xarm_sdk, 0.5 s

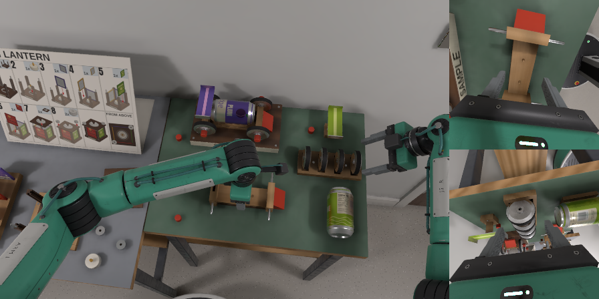R 525 -554 90, 14 63 -77, -98 21 0, 78. L 469 -218 68, -1 0 -100, -98 22 1, 72. Camera 142 -183 1046, 42 0 -91, -9 -100 -4
right.set_servo_cartesian([525.0, -554.0, 90.1, -179.8, 39.9, -101.9])
right.set_gripper_position(603)
left.set_servo_cartesian([469.3, -218.2, 67.7, 179.6, -0.3, -102.5])
left.set_gripper_position(556)

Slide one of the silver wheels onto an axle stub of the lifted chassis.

right.set_servo_cartesian([529.3, -545.9, 71.9, -179.7, 39.9, -101.8])
left.set_servo_cartesian([473.1, -216.1, 52.8, 180.0, -0.2, -102.5])
